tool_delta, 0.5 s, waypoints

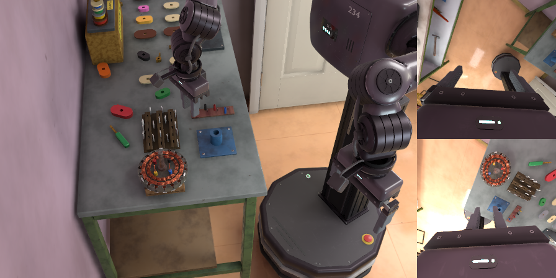R -72 953 915, 0 100 0, -62 0 79, 28. L 259 801 513, 0 100 0, -53 0 85, 110. Base. Camera 1269, -2 76 65, 100 3 0

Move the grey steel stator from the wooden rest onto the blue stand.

R527522545500501570500 L500500500 B500500500
